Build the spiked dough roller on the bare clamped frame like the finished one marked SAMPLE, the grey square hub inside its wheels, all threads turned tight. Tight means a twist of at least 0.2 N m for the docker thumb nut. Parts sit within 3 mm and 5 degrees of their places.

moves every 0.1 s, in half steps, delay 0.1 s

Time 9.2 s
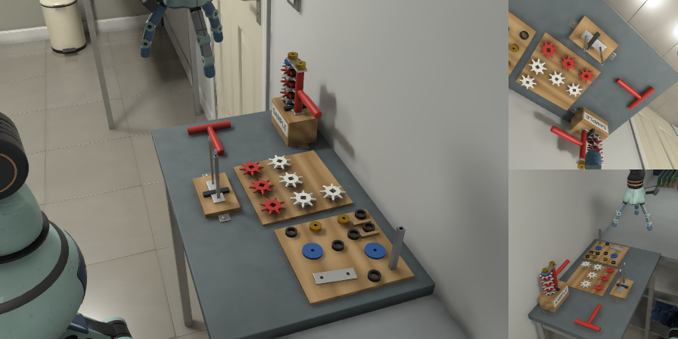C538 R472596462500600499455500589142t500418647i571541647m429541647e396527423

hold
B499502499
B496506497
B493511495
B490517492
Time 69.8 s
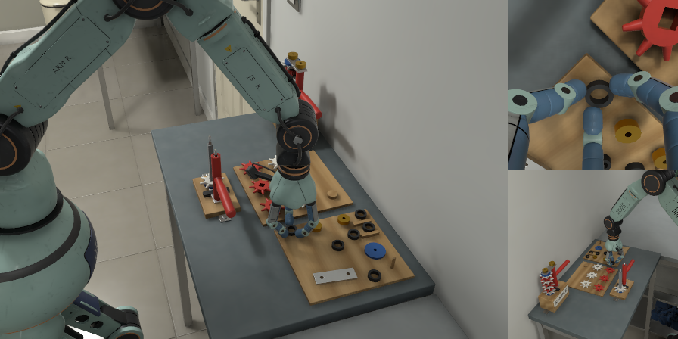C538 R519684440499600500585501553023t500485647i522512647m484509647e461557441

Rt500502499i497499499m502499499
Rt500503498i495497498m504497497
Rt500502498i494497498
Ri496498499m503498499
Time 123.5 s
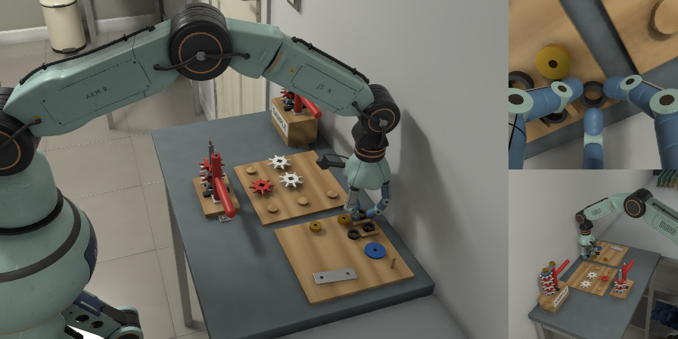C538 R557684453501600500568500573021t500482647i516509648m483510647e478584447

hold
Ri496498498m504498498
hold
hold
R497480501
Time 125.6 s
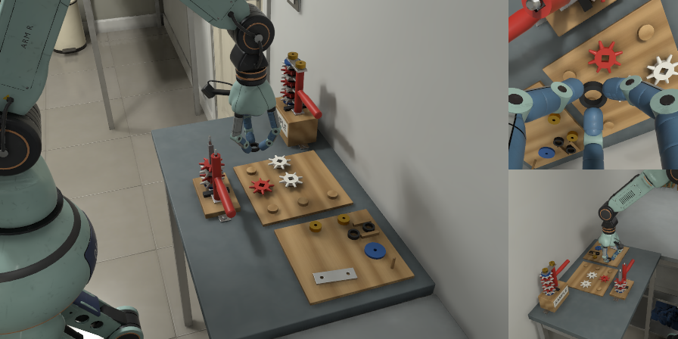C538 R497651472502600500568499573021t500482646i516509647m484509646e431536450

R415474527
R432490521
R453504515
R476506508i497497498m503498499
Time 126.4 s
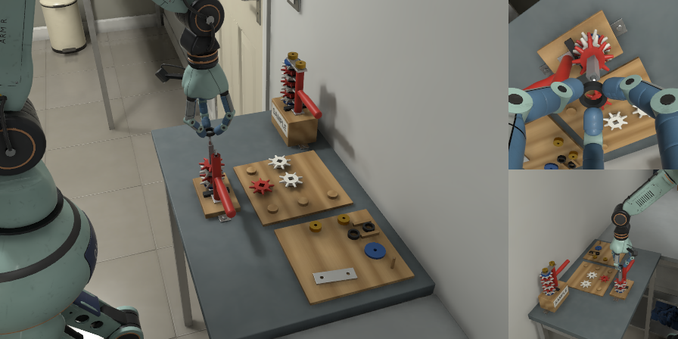C538 R477647478501600500568499573021t500482646i516508646m484509646e416530447

R499524502
R499530502
R500532500
R501528498
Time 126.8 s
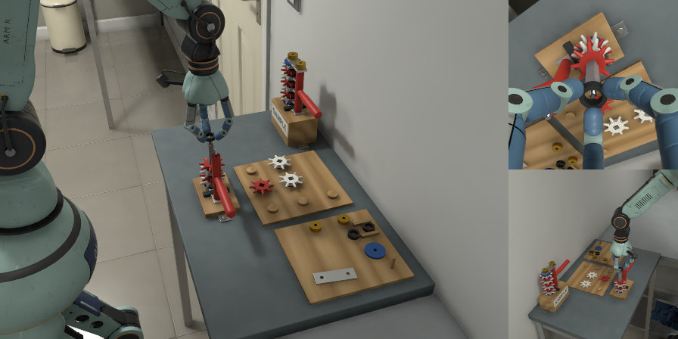C538 R476651479501600500568500573021t500482646i516508646m484509646e419531448

R500526500
R500534500498500499500
R500546500
R500548500
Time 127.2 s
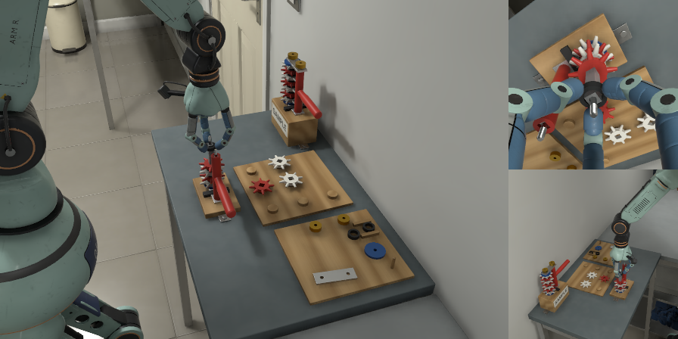C538 R476658478501600499568500573021t500482646i516508646m484509646e423533450

R498544499t500502499i497499499
R498526499t500501500i499500500m501499500
Rt500499500i501500500m499501500
Rt500497500i503501500m497502500
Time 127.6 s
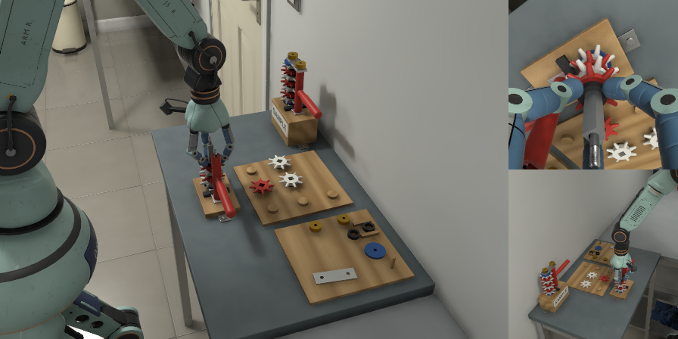C538 R476666478501600499568500573022t500481647i516509647m484509646e429535453

Rt500496500i503502500m497502500
hold
hold
Ri501501500
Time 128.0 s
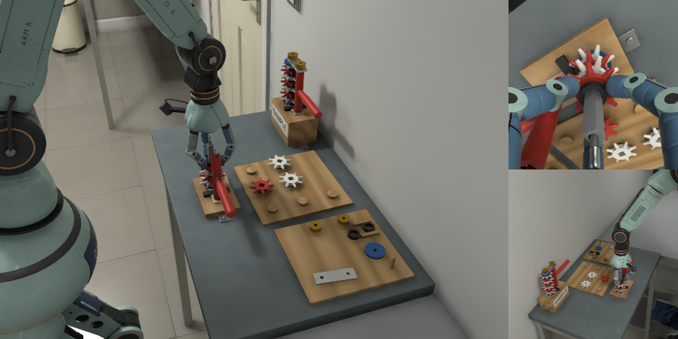C538 R476666478501600499568500573029t500477647i519511647m480511647e429535453

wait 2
R500474500t500489500i510506500m490506500
R500446500t500486500i512507500m488507500
R500422500t500489500
R508412503500502500500
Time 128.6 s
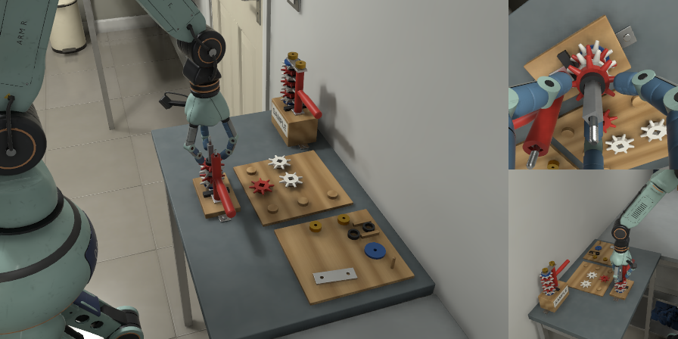C538 R477660478501600499568500573047t500468647i527515647m473516647e425533451

R533426518502516501500
R561456534501530503500
R581494544499536502500
R588520548500536500500
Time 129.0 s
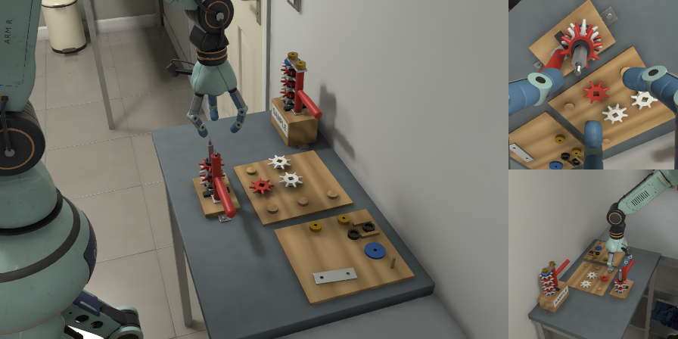C538 R483645482501600500576499565057t500463647i532518647m468518647e421532449

R588532548500536500500
R586536547503536499500
R581548544503536499500
R573564538501536498500
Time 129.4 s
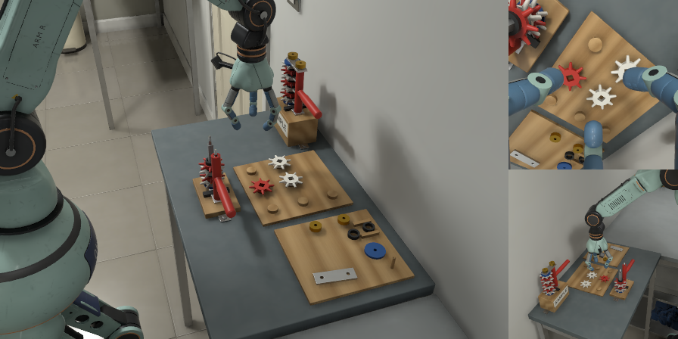C538 R502651492500600499591501542058t500463647i532518647m468518647e438541458

R555580529501532498500
R535588520501526498500
R516578508501514498500
R505562503
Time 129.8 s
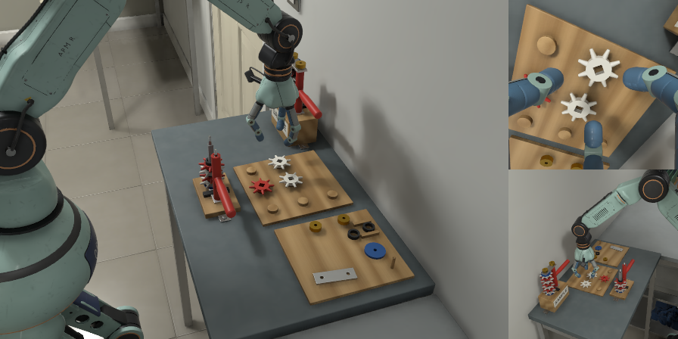C538 R514666498499600499598501520058t500463647i532518647m468518647e452554466

R500534500
R500512500501500498500
hold
hold
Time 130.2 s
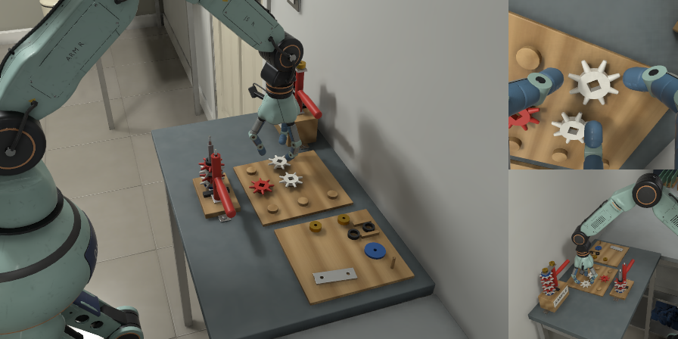C538 R515675499500600500598500518058t500463647i532518647m468518647e455558468

R502518501
R503536499
R503540499
R500532500
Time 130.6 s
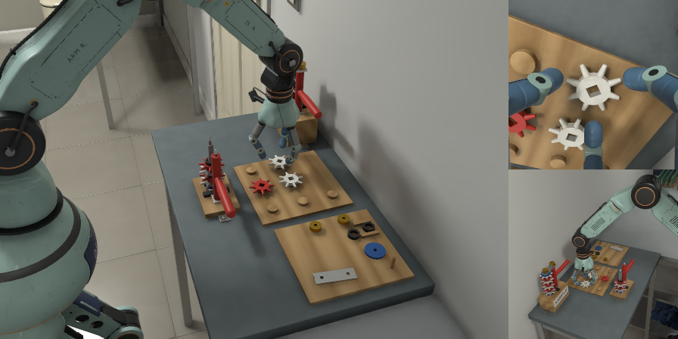C538 R515679499500600500598500518058t500463647i532518647m468518647e457560468

R500520500
hold
hold
Rt500506500i495498500m504497500
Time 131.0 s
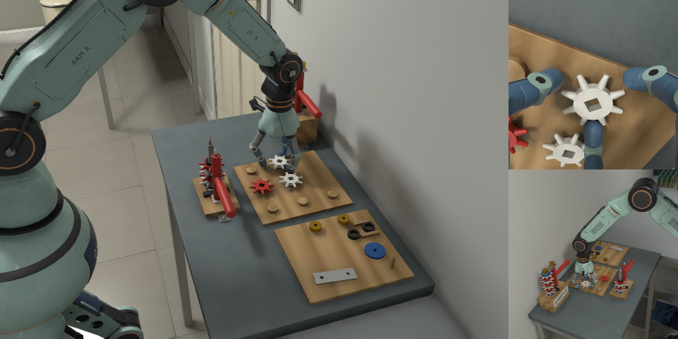C538 R516683499500600500598500518058t500463647i532518647m468518647e459562469

hold
Rt500506500i495497500m505497500
Rt500506500i495497500m505498500
Rt500506500i495497500m505497500
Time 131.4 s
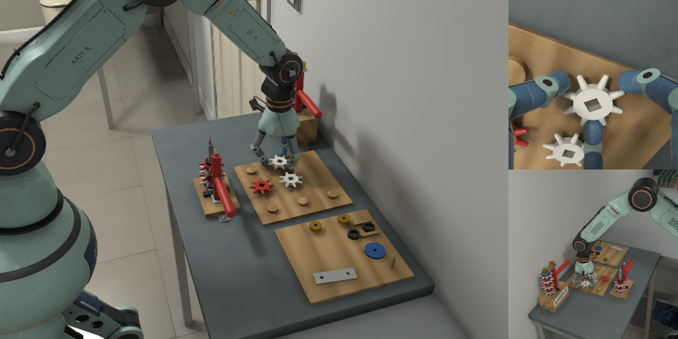C538 R516683499500600500598500518046t500470647i527516647m472516647e459562469

Rt500506500i499500500m501500500
Rt500506499
Rt500506499
Rt500506499
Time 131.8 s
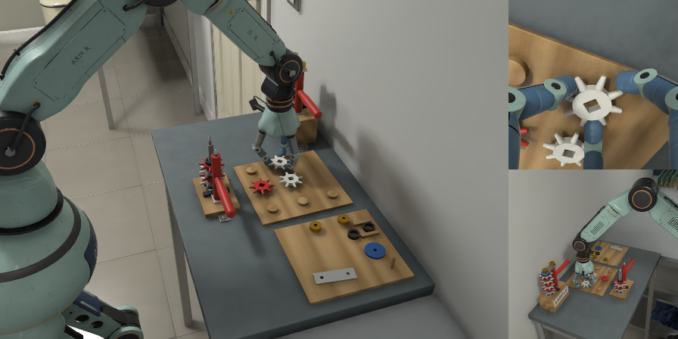C538 R516683499500600500598500518041t500477647i526515647m472516647e459562469

Rt500505500
Rt500505500
Rt500502499i495497499m506495498
Rt500502498i495497498
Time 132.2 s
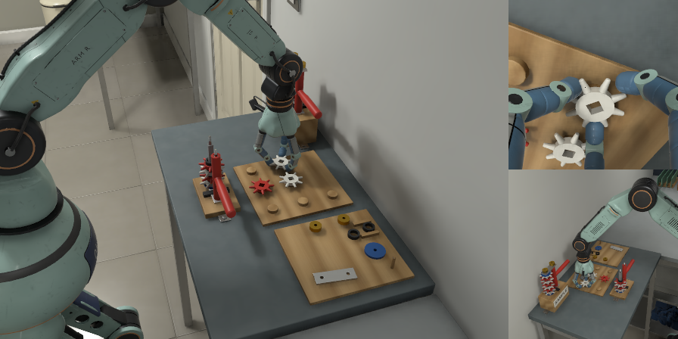C538 R516683499500600500598500518039t500481647i526515647m472518647e459562469

Rt500504498i494497498m507494498
Ri497498499
Rt500504499
Ri500500501
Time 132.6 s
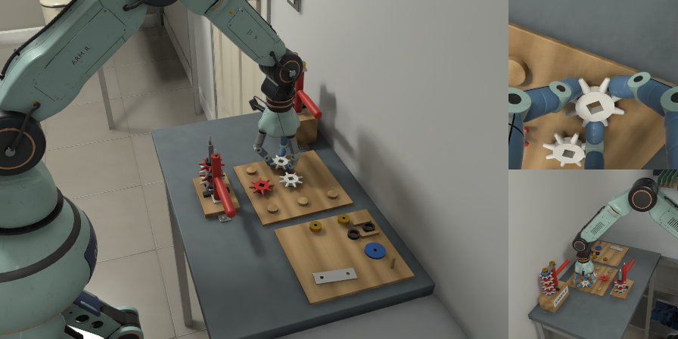C538 R516683499500600500598500518034t500481647i521512645m473517647e459562469

R500496500i499500500
R498478499500498500500
R495454497500494500500
R484430492500482500500
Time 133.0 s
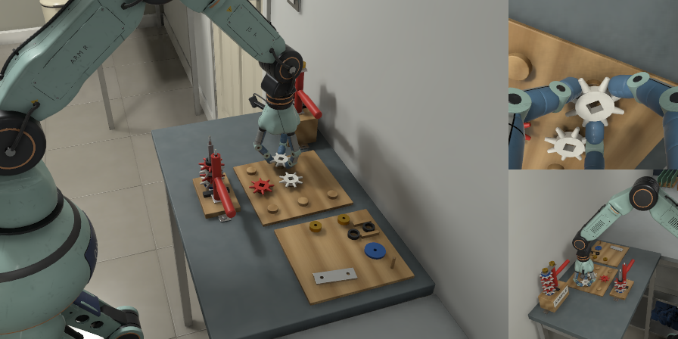C538 R515680498500600500598500519034t500480647i520511646m473517647e458561469

R469418485500470500500
R452420475500464500500
R439430469498462499500
R429436463498462499500
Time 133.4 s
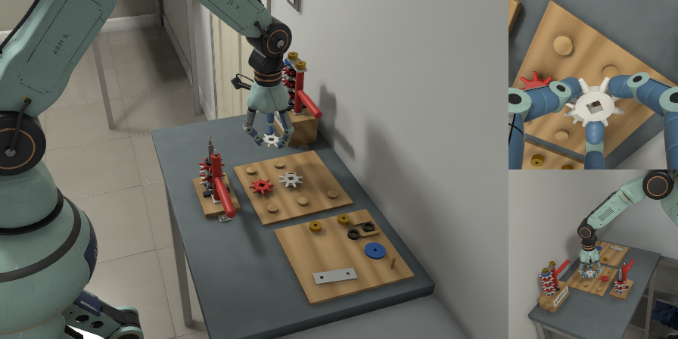C538 R507663494501600501592499540034t500480647i520511646m473517647e448549463

R423442461500462500500
R422448458500462500500
R422450458500462500500
R421454460499464502500
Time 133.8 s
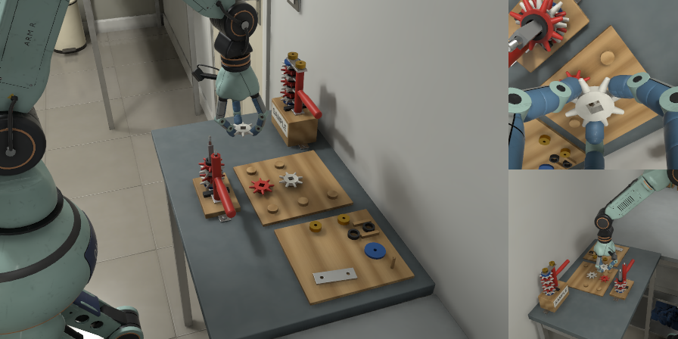C538 R491651486503600501576497565034t500480647i520511646m473517647e431536454

R423462461497466501500i499499499m505494498
R439490469497474501500
R460514477499484502500
R483516489
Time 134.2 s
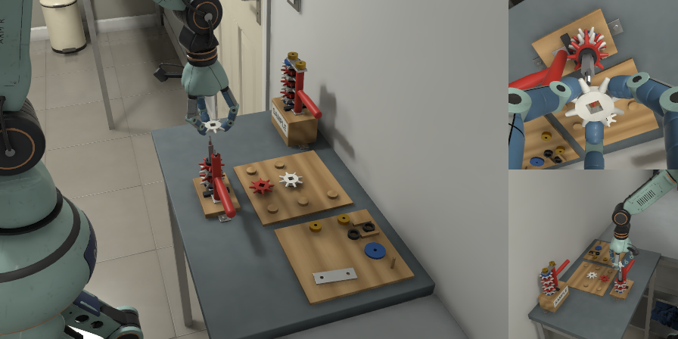C538 R476646479503600501560497580034t500480647i520511645m473517647e415530446

R495508497
hold
hold
R502500501
R501504503500498500500
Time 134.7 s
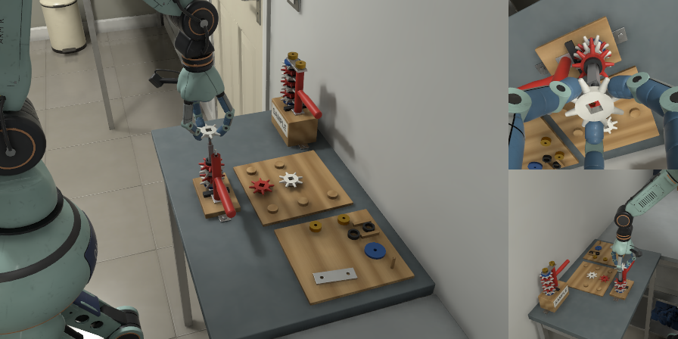C538 R474648478502600501559498581034t500480647i520511645m473517647e415529446

R501514503
R500524500
R500530500
R500530500
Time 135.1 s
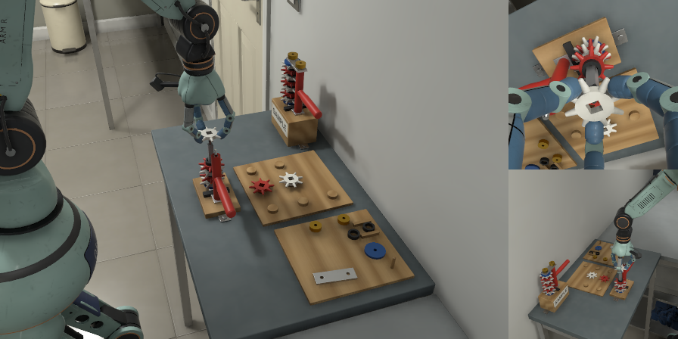C538 R475651478502600501558498581034t500480647i520511645m473517647e417530447

R498526499
R498522499501500498500
R500528500
R500536500
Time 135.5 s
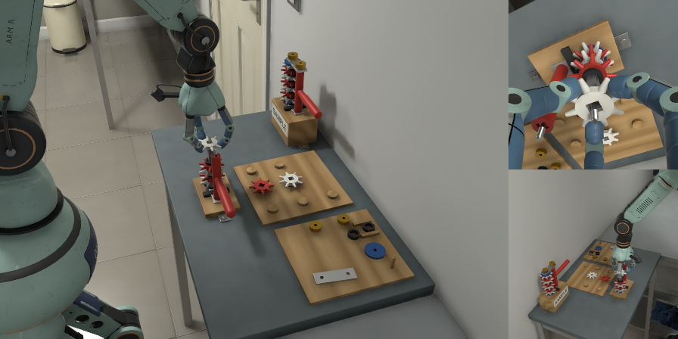C538 R474656478502600501558498581034t500480647i520511645m473517647e420531449

R501540498
R501538498t500503499i500499500m504495499
R498522499t500501500i500499500m501498500
Rt500499500i501501500m499501500
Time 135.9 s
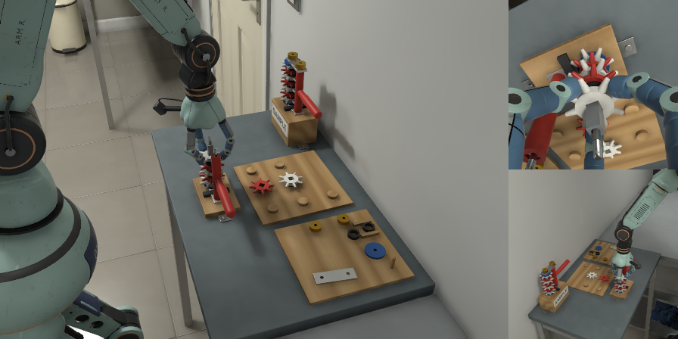C538 R475665478502600502558497581034t500480647i520511645m473517647e426534452

R500500500t500497500i503502500m497502500
Rt500495499i505503500m496502499
Rt500484499i508505501m491504499
Rt500487499
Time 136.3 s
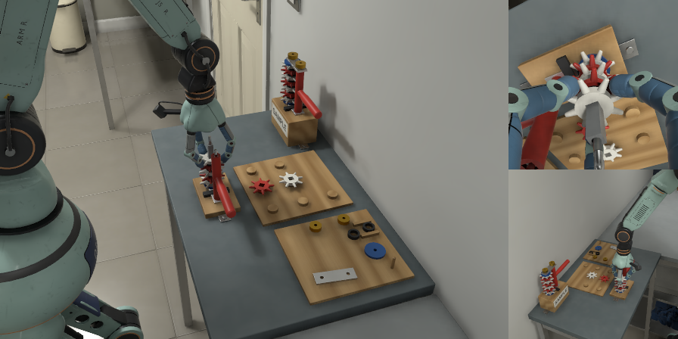C538 R475665478502600502558497581040t500477647i523512645m470519647e426534452

Rt500493500i504503501m499500500
Ri502502501m505497500
Rm506496500
hold
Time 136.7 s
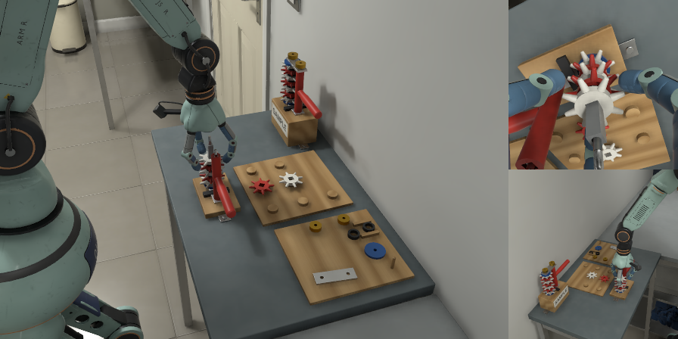C538 R475665478502600502558497581056t500465646i529516646m466520647e426534452

hold
hold
hold
hold
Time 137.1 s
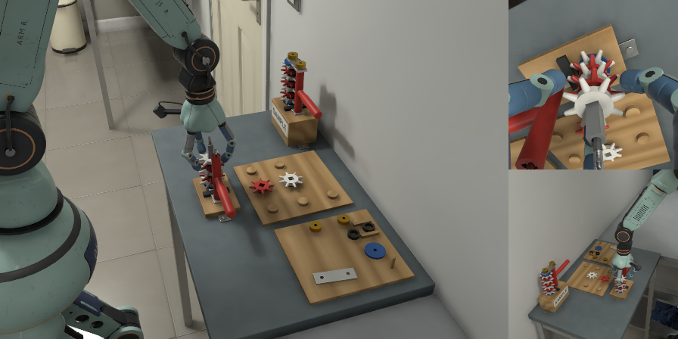C538 R475665478502600502558497581053t500465646i529517647m470517647e426534452

R500474500
R500444500t500504500i498499500m503498500
R501420498t500503499i496497499m505497499
R509412496t500503500i498499500m503499500
